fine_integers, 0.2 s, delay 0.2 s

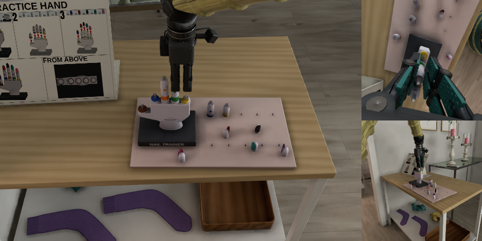R 822 -75 198, 3 -1 -100, -91 42 -3, 17. Camera 156 228 869, 61 -27 -74, -42 -91 -1
82195,-7538,19846,-16796,26318,-310,1670

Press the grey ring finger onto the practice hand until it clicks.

82193,-7491,18689,-16811,26340,-323,0
